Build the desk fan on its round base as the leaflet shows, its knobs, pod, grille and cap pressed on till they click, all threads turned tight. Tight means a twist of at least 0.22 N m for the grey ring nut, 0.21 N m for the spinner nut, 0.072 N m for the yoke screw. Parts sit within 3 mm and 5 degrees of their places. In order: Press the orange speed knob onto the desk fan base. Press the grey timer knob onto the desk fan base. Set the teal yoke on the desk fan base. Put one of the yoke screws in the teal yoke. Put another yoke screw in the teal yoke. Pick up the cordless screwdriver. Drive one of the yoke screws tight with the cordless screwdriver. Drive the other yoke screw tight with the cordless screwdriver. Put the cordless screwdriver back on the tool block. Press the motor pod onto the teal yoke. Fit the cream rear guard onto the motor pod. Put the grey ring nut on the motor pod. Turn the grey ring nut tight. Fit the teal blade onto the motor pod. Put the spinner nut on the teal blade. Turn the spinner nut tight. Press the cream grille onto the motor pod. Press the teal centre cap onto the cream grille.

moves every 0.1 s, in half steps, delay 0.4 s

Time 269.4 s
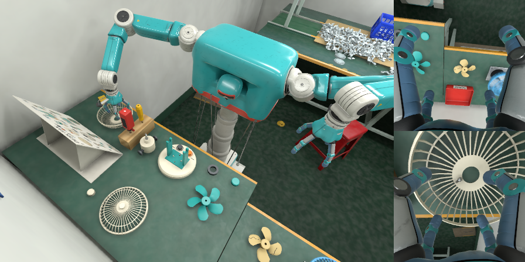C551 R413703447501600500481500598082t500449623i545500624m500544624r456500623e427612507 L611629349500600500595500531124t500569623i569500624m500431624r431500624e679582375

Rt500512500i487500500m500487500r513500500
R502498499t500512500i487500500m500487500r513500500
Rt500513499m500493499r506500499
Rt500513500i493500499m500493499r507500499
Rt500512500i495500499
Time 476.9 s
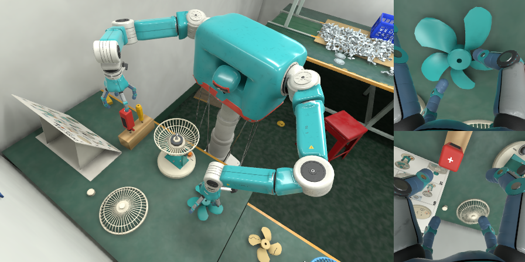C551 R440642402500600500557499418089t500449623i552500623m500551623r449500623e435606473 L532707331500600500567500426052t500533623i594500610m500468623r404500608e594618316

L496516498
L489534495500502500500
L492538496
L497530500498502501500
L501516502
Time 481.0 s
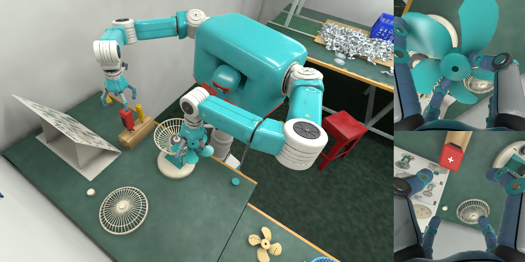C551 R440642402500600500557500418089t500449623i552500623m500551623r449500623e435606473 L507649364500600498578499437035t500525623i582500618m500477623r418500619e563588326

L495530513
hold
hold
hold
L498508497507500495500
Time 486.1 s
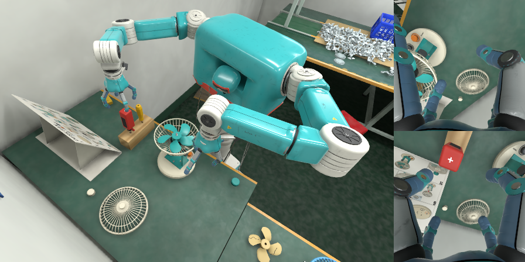C551 R440642402500600500557499418089t500449623i552500623m500551623r449500623e435606473 L523642343500600500574500432083t500549627i583500619m500452627r413500616e590586316

Li503500498
Li503500497
B497500494
B492500484
Li503500498 B488500471
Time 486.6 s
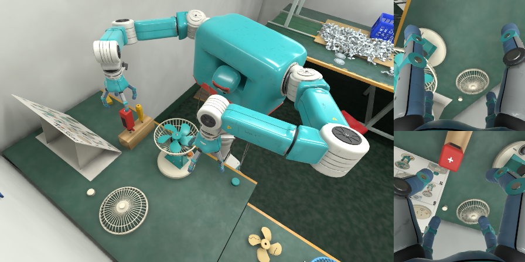C551 R440642402500600500557499418089t500449623i552500623m500551623r449500623e435606473 L523642343500600500574500432126t500572623i569500626m500428624r427500623e590586316

L504496505498500501500 B483500460
R501496504 B477499450
L500498503 B473498439
R503496503 B470497426
B468496414
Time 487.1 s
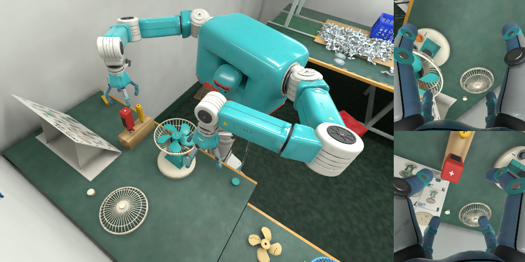C551 R442642413500600500551500414089t500449623i552500623m500551623r449500623e441606485 L520642349500600500569500427126t500573623i572500623m500427624r427500623e585586317

R501498504 B466495403
L499498501 B464494396
B464493395
L502496501 B466490397
B468488400
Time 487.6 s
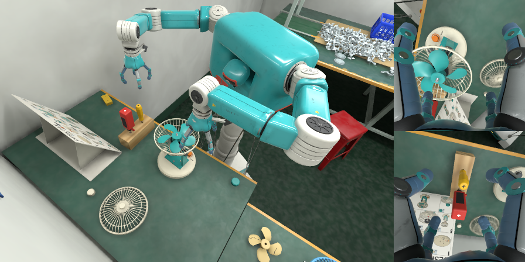C551 R451642447500600500533500406089t500449623i552500623m500551623r449500623e465606517 L515642368500600500553500415126t500573623i573500623m500427624r427500623e572586324

B470487402
B472485407
B476483417
L501498498 B480481427
B484480437
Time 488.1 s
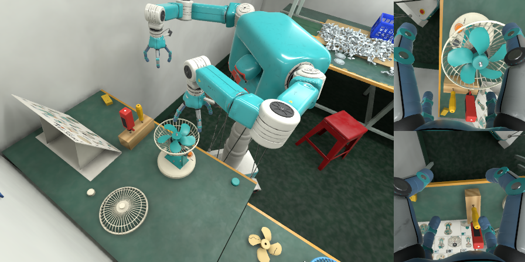C551 R471642487500600499507499400089t500449623i552500623m500551623r449500623e503606550 L511642393500600500528500404126t500573623i573500623m500427624r427500623e554586335

B489479447
R498498499 L501498498 B494477460
B501476475
R497500497 B511475489
B523474504
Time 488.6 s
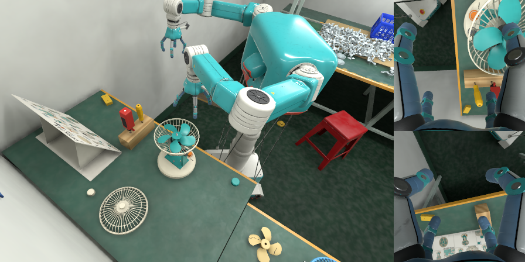C551 R486642507500600499490499400089t500449623i552500623m500551623r449500623e528606565 L510642408500600500512500401126t500573623i573500623m500427624r427500623e543586344

L496500497 B533475511
L497500495 B543475508
B551476505
B557476503
R500498500 B562476502
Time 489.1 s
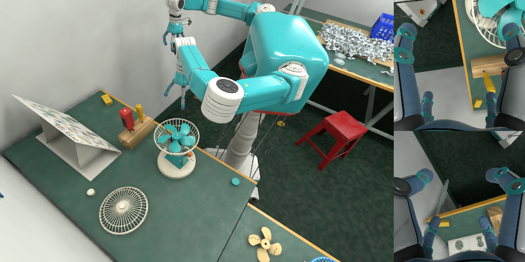C551 R481642519500600499480499402089t500449623i552500623m500551623r449500623e528606572 L495642418500600500502500400126t500573623i573500623m500427624r427500623e522585351

B564476501
B564477501
B563477502
B559477504
B553477506
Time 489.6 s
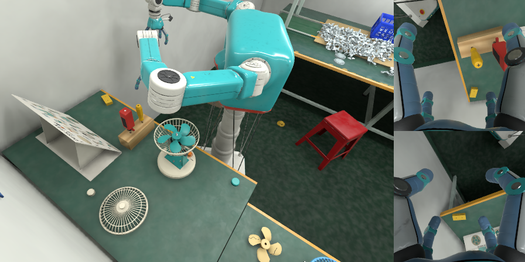C551 R452642529500600500474500404089t500449623i552500623m500551623r449500623e504606578 L460642427500600500495500400126t500573623i573500623m500427624r427500623e482586359

B545477509
B535477512
B525477515
B513477519
L506496498
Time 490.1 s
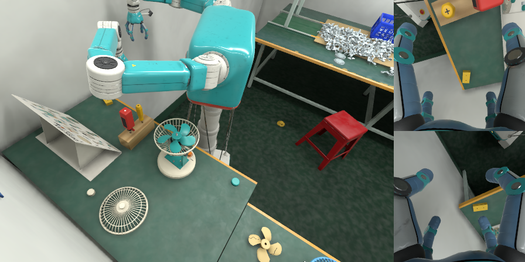C551 R426643541500600499467500405089t500449623i552500623m500551623r449500623e481606587 L427642439500600500489500401126t500573623i573500623m500427624r427500623e445585369

hold
hold
hold
hold
hold
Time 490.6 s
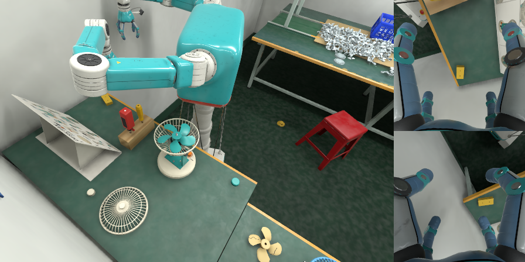C551 R418642539500600500470500405089t500449623i552500623m500551623r449500623e471606587 L421642437500600500491500400126t500573623i573500623m500427624r427500623e441585368

hold
hold
hold
hold
L493486480t500491500i492500500m500508499r509500500 B500500500
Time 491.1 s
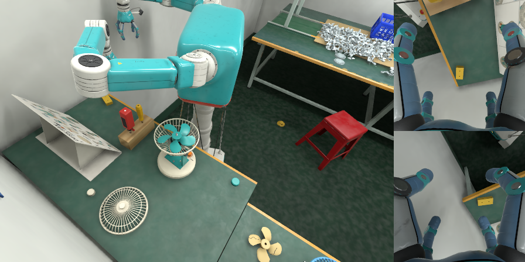C551 R418642539500600500470500405089t500449623i552500623m500551623r449500623e471606587 L421642438500600500491500400126t500573623i573500623m500427624r427500623e441586368

L484476457t500488500i488500500m500512499r512500500
L473476431t500488500i489500500r511500500
R506496500 L474478413500502498500t500491499i490500499m500510499r510500499
L476480401502506498500t500494500i489500500m500512500r511500500
R504498502 L476486397502508498500t500495500i489500500m500513500r511500500
